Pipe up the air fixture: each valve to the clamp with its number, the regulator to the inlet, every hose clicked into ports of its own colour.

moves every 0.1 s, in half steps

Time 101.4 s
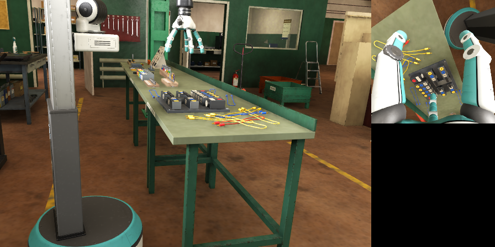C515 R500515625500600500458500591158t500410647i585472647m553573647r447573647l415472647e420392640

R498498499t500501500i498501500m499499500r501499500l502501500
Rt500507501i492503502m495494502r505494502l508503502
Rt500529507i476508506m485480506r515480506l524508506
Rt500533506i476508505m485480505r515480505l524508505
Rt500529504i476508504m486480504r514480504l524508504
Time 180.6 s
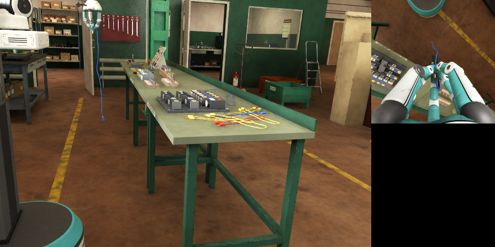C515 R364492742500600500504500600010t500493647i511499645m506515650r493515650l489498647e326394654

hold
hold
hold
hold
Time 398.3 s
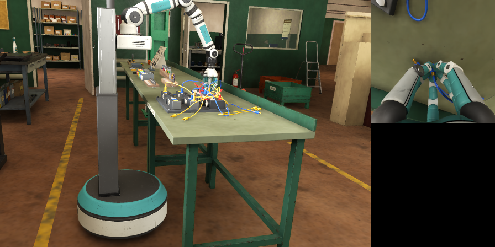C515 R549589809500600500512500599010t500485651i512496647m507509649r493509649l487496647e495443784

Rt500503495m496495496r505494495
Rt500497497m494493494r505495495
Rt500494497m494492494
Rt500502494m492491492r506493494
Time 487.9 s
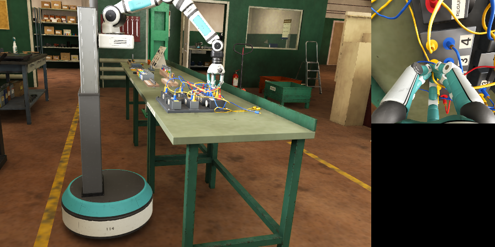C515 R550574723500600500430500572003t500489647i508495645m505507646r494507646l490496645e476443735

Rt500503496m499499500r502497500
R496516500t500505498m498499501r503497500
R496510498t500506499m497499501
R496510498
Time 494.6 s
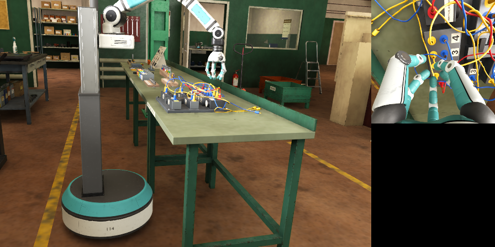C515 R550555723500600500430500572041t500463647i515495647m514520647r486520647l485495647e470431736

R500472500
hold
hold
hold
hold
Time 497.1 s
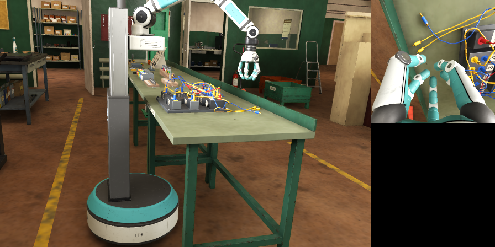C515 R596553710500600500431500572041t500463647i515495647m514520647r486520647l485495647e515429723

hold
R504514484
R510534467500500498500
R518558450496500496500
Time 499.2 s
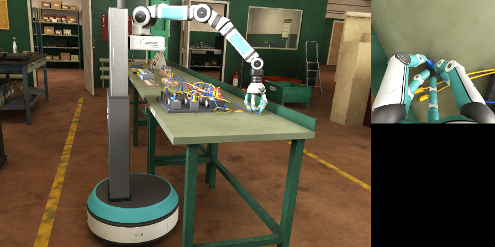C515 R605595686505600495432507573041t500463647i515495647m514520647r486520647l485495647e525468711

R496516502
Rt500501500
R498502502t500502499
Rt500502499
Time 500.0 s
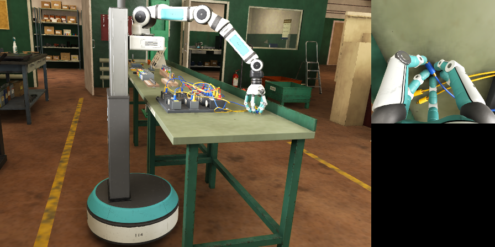C515 R605597686505600494432508573039t500465645i515495647m514519646r485519646l485495647e526470711

Rm501502501
Rt500498501i497501500r498502501l503501500
Ri495501498r499503501l505501498
hold
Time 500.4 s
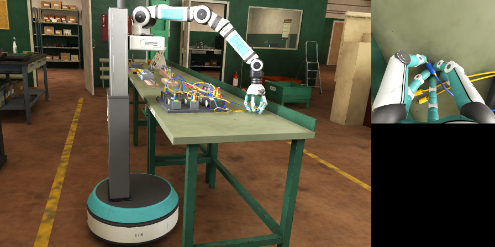C515 R605596686505600494432508573041t500464646i513496647m514520646r485520646l487496647e526470711

Ri494502498m501502502r500503502l506502498
Ri494501498r501503502
Rl505501498
Rr502503500
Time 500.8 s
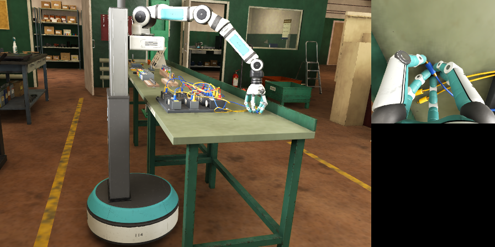C515 R606596686505600494432508573041t500463646i512497647m514520647r486520647l487497647e526470711

hold
hold
Rm500501499r498498499
Rm501502499
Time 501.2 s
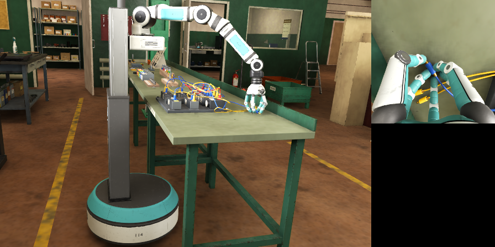C515 R605596686505600494432508573042t500463646i512497647m514519647r487522647l487497647e526470711

Rm502503500r498497500
Rm502503500r498497500
Rt500501501r498498501
R498486500504500502500t500502500m501501501r498499501
R498468500508500505500m500500502r498501502
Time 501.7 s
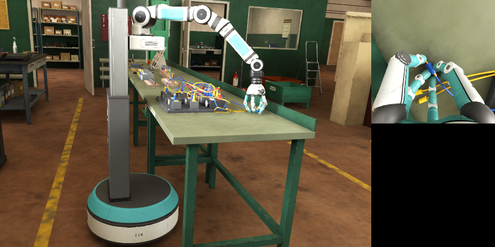C515 R605596686504600496432506573042t500464647i512497647m516522646r484518647l487497647e525470711

R498460498507500507500m499499501r500502501
R498462500505500507500t500499500m499498500r502501500
R498474500504500504500r502501499
hold
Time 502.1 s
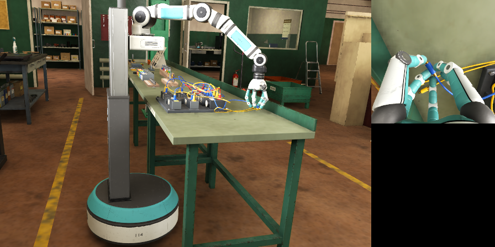C515 R605589686500600500432500574041t500464647i512497647m515521647r485520647l487497647e525467710

hold
Rt500506500m497496499r504495499
Rt500511503m495493500r505493500
Rt500511503m495493500r505493500
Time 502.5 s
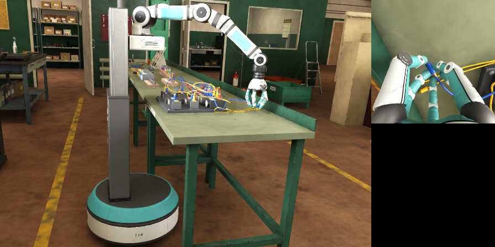C515 R605589686500600500432500574034t500468647i512497647m513518647r488517647l487497647e525467710

Rt500511503m495493500r505493500
Rt500512501m495493499r505493499
Rt500513500i495499498m495493499r505493499l505499498
Rt500515498r505493499
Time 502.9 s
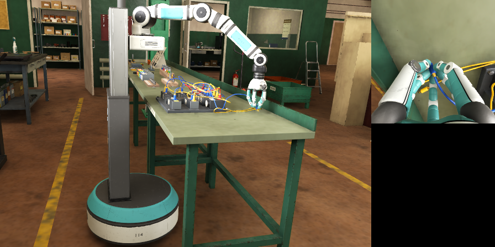C515 R605589686500600500432500574017t500478651i512497647m508511647r492511647l487497647e525468710

hold
Rt500509494m497496499r503496499
Rt500505494m495494497r504494496
Rt500502496m493491496r506492494
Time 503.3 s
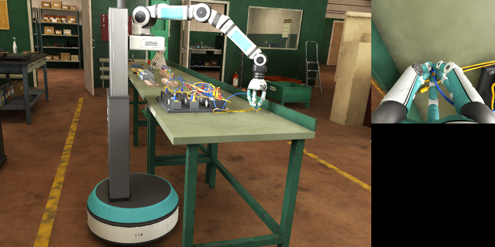C515 R605589686500600500432500574010t500484651i512496647m507509648r494509649l487496647e525468710

Rt500507492m492489494r506491494
R498492502t500514489m491488493r507490492
R498470502t500520487m490488491r508490492l505502498
R498442500t500525487m491490491r509490491
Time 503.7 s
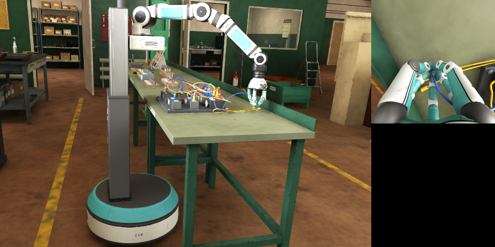C515 R605586686500600500432500574007t500485646i512495647m505507648r494508647l487495647e525465710

R496406502t500524490m493492493r511489490
R489382507500498500500t500521493i496501498m494492493r512487489
R474376519500492500500t500521492m494489492r513484487l506499497
R452388535500486500500
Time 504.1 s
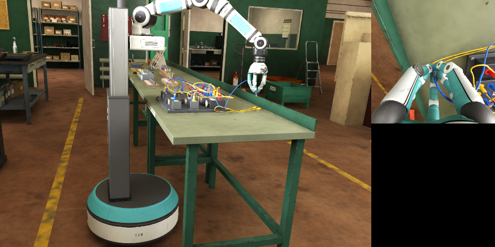C515 R603564687501600500430501572008t500489649i512497647m506511649r495511648l488497647e520445712

R426414554500482500500
R406444568502480502500
R397470577502478502500
R393486579500478502500
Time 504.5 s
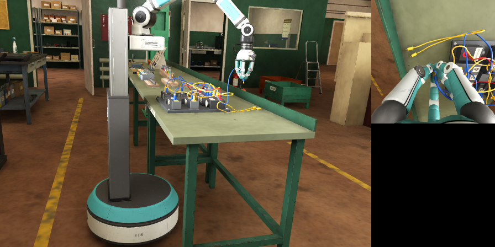C515 R584550701501600500421501561008t500490650i512496647m507511648r496511648l488497647e509421719

R391492578500478502500
R391492578500478502500
R393490579502476502500
R393492579502478502500
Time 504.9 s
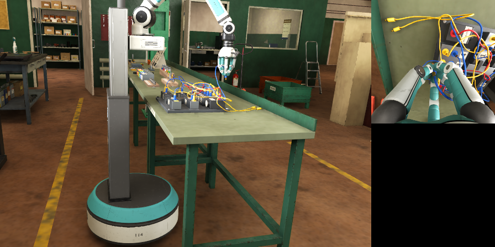C515 R561549718501600500411501546008t500490650i512496647m507511648r496511648l488497647e497407728

R391494576500480500500
R393502575500484500500
R404528568502488502500
R421558558502492502500
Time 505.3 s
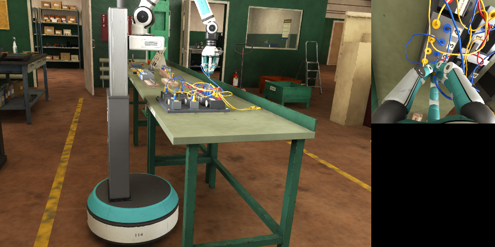C515 R541549733501600499407501536008t500490650i512496647m507511648r496511648l488497647e487400735

R452572535
R476570513
R492556501
R498538498
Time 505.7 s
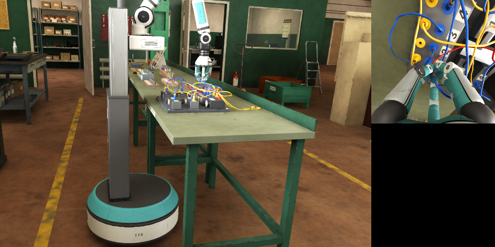C515 R532566740500600500406500533008t500490650i512496647m507511648r496511648l488497647e497407738

R498518498
hold
hold
hold
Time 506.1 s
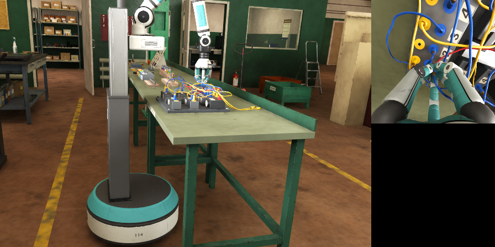C515 R532568740500600500406500533008t500490650i512496647m507510648r496511648l488497647e499409738

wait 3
R498500498
hold
hold
R498498498
hold
R500500498
R504506502500498500500
R508514505
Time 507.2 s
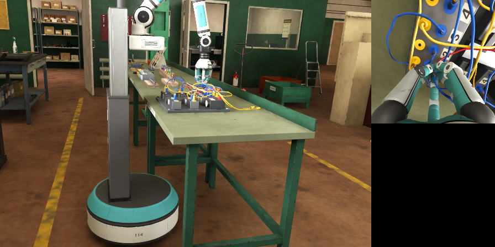C515 R532569740500600500406500533008t500490650i512496647m507510648r496511648l488497647e500410738

R508518505
R502518502
R498512504
R497506508
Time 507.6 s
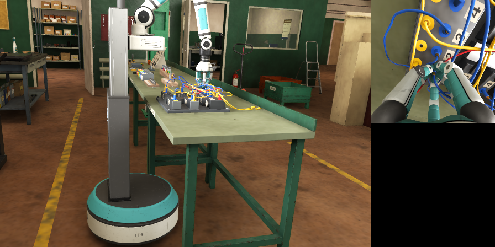C515 R533573741500600500405500532008t500490650i512496647m507511648r496511648l488497647e503413739

R497502510
R497500510
R499500510
R499502508
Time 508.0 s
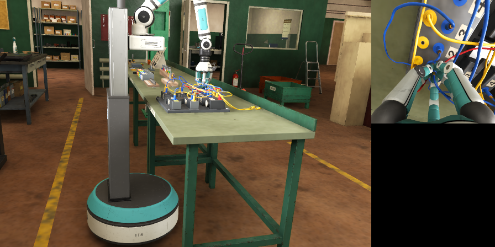C515 R533573743500600500405500532008t500490650i512496647m507510648r496511648l488497647e503413741

R497502506
R498502504
R498502502
R498504500
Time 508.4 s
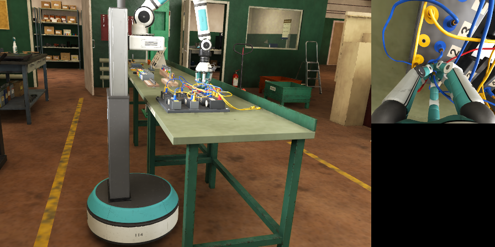C515 R533574745500600500405500532008t500490650i512496647m507510648r496511648l488497647e504414742

R500502500500500502500
R502502500497500506500
R502504500495500508500
R500506500495500508500
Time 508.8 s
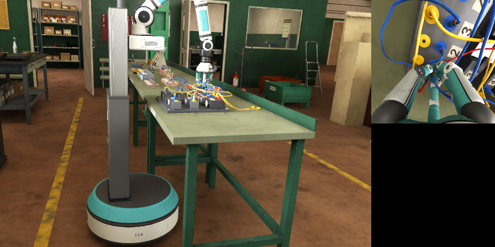C515 R534575745497600499405498532008t500490650i512496647m507510648r496511648l488497647e505415743

R500508500
R498510498
R496510498
hold
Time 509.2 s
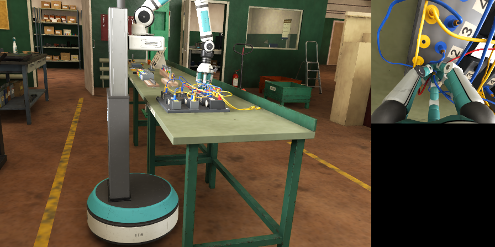C515 R534576745495600497405496532008t500489650i513496647m508510648r496511647l488497646e506416743

hold
hold
hold
R496502500
R496502502
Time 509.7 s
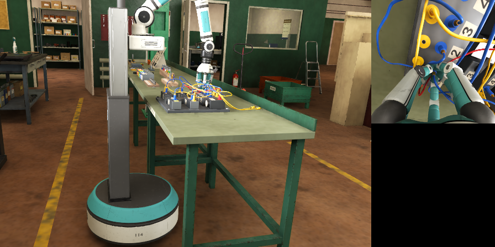C515 R534576745495600497405496532008t500489650i513496647m508510648r496511647l488497646e506416743

R494504501
R494506499
R496510500
R496512498
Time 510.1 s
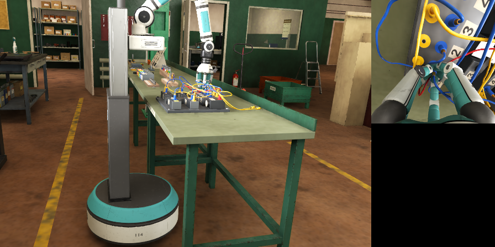C515 R534576745495600497405496532008t500490650i512496647m508510648r496511647l488497646e506416743

R496512498
R496514498
hold
hold
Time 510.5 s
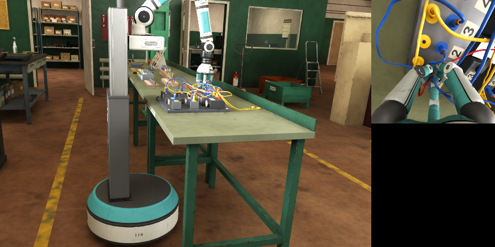C515 R534576745495600497405496532007t500490650i512496647m508510648r497511647l488497646e507417743

R494512499
hold
hold
R494508497t500502496i496502499m497497498r498496499l503500500
R494504497t500498495i499501499m499500498r496498499l500499500
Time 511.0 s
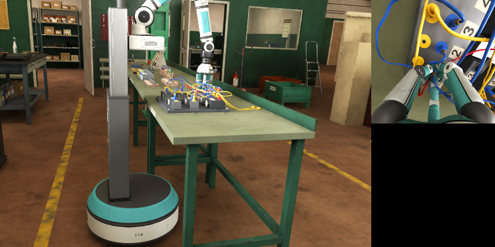C515 R534576745495600497405497532008t500489650i512496647m508510648r496511647l488497647e507417743

R494502497t500494495i502500499m501503498r493501499l496498500
R496498498t500492495i505499499m503505498r492503499l494497500
R496488498502500496500t500492497i506499499m504506499r492504499l494497500
R496480498503500494500m503505499r494504499l496499500
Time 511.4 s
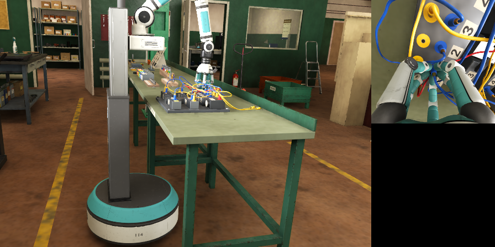C515 R533576745496600498405497532019t500481643i516495646m510514646r489513646l484494647e506416743

R496478498505500492500i502499500l499500499
R496480498505500492500t500499502m502503500r501501501l500501500
R494486497t500501503r503500501
R494494497t500503503m502504502
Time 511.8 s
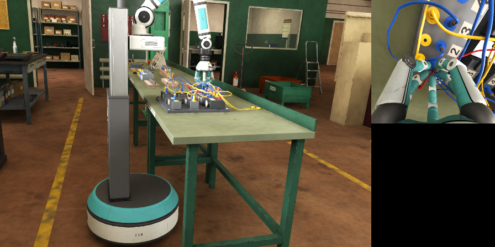C515 R533572745500600500405500532024t500479645i518494646m511514644r487516646l482494647e502412742

hold
Rr501499500
Rm500503502
Rt500508501i494502500m496495500r504495500l506502500
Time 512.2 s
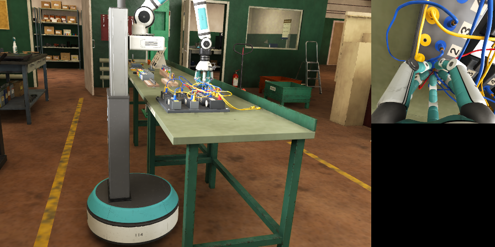C515 R533572745500600500405500532022t500482646i518494646m512515646r489515646l482495647e502412742

Rt500509501r504495500
Rt500509500i494502500m496495500r504495500l506502500
Ri494502499m496495499r504495499l506502499
Ri494502499m496495499r503495499l505501499
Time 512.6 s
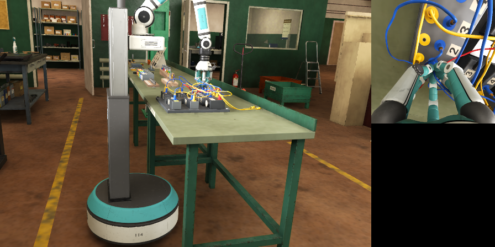C515 R533572745500600500405500532007t500490648i512496647m507509646r493510647l488497647e502412742

Ri495501500m496496500r502496500l505501499
Rm498497500
hold
hold
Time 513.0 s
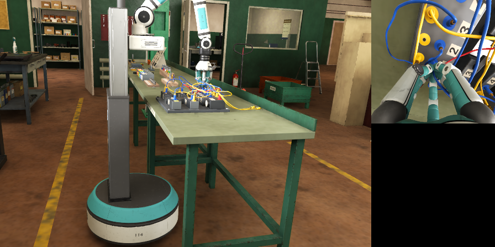C515 R533572745500600500405500532005t500490648i511496648m506508647r494509648l489496648e502412742

hold
R498506498
R498514500
R500520500
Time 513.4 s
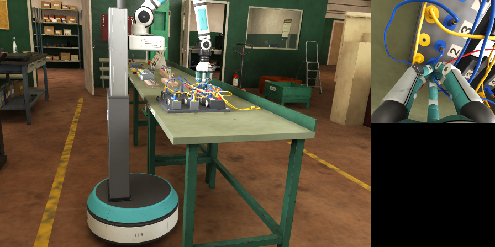C515 R533573745500600500405500532004t500490647i510496648m506508647r494508648l490497647e503413742

R498522498t500503499i496502498r502497498l504501499
R496528498t500504498i494502497m498496499r502495497l506502498
R496532498t500505497i492503495m497495499r503494496l507502497
Rt500507496i490504494m496493498r504492495l508503496
